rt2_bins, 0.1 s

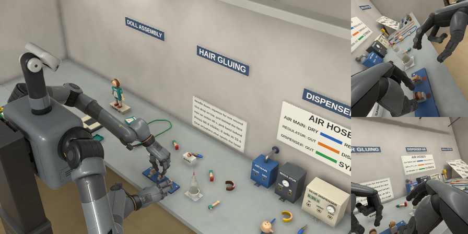R 397 -207 77, 84 32 -43, 50 -74 44, 57, tips 16 10 124, 27 84 125, 6 84 125, -13 40 66. L 479 -118 58, 3 -3 -100, -29 96 -4, 10, tips 17 -28 124, 25 -65 125, 6 -44 74, -13 -40 66. Camera -456 -1160 1334, 58 58 -58, 71 -71 -1

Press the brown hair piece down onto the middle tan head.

0 128 128 128 128 128 128 103 128 128 128 128 128 128 128 128 128 128 128 128 127 131 127 128 128 128 230 128 128 128 128 128 128 128 128 128 128 128 128
